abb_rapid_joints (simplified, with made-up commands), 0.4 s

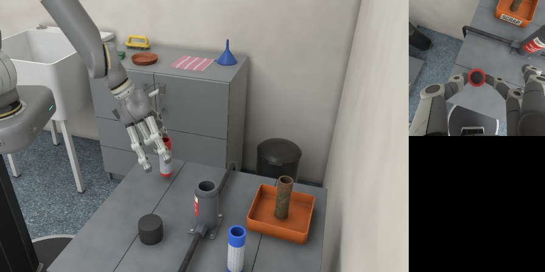R joints 27 10 26 144 56 -6 35, 512 -18 129, 50 -2 -87, -4 -100 1, 30, tips 0 -28 175, 30 103 173, 0 25 177, -30 104 172. Torso joints 762. Camera 632 -916 696, 0 85 -52, 100 0 0
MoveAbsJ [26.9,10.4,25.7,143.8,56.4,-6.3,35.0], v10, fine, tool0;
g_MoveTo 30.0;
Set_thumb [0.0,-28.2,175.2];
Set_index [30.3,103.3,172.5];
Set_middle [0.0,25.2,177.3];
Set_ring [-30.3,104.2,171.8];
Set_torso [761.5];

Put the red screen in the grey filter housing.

MoveAbsJ [22.3,9.1,20.5,143.5,60.5,-4.4,30.4], v60, fine, tool0;
g_MoveTo 15.1;
Set_thumb [0.0,-9.8,168.5];
Set_index [30.3,95.7,175.6];
Set_middle [0.0,-3.0,166.3];
Set_ring [-30.3,96.2,175.5];
